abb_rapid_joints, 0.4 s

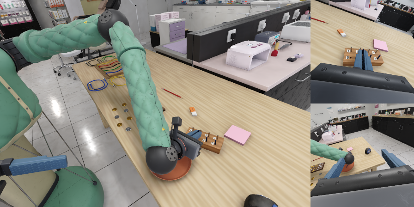R joints 18 45 9 135 -124 64 6, 691 -365 301, 89 40 -22, 43 -90 8, 110. L joints 102 -2 -130 77 60 -101 -45, 921 -15 62, 54 77 -35, 82 -57 0, 4. Torso joints 599. Camera 865 -446 511, -16 80 -57, 99 13 -10
T_ROB_R: MoveAbsJ [17.7,45.3,9.3,134.6,-124.4,63.7,6.4], vmax, fine, tool0;
T_ROB_R: g_MoveTo 110.0;
T_ROB_L: MoveAbsJ [102.0,-1.8,-130.4,77.1,60.2,-101.4,-44.8], vmax, fine, tool0;
T_ROB_L: g_MoveTo 3.7;
Set_torso [599.1];

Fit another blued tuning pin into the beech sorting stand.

T_ROB_L: MoveAbsJ [101.6,-1.8,-130.5,76.9,60.0,-101.4,-44.5], vmax, fine, tool0;
T_ROB_L: g_MoveTo 0.0;
